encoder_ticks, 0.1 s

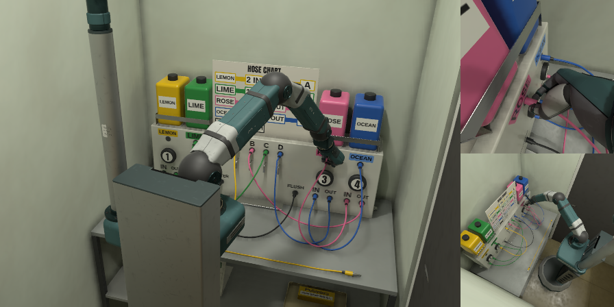R joints 17 56 78 12 84, 761 -174 251, 55 46 -70, 15 -88 -46, 3, tips 12 34 124, 16 60 125, 6 45 63. Torso joints 820. Base. Camera -817 -518 1072, 80 39 -45, 45 -90 1
2238,2686,2937,2187,3006,3,12,34,124,16,60,125,6,45,63,820,0,0,2048

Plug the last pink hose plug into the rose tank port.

2242,2667,2959,2184,2994,8,11,30,124,15,64,125,6,45,64,820,0,0,2048
